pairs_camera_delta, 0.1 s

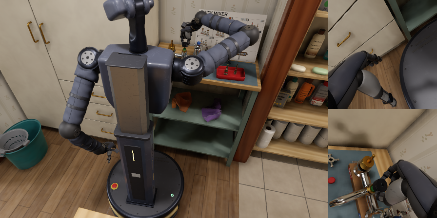R 134 -415 1429, -1 72 69, -53 -59 61, 17, tips 14 26 124, 15 70 125, 7 45 62, -10 43 56, -22 42 50. L -351 304 1519, -1 73 68, -16 67 -72, 96, tips 15 12 123, 21 -106 124, 4 -106 125, -13 -107 122, -28 -104 102. Base. Camera 1673, 1 -73 -68

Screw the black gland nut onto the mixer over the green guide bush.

R: position x=+0 y=+14 z=+13 rotation rx=+0.0 ry=+0.0 rz=+0.1 grip=-15 thumb thumb_x=+1 thumb_y=+18 thumb_z=-5 index index_x=+2 index_y=-18 index_z=-5 middle middle_x=+0 middle_y=+0 middle_z=+0 ring ring_x=+0 ring_y=-1 ring_z=+0 little little_x=+0 little_y=+0 little_z=+0 | base forward=+0 left=+0 turn_left=+0.0
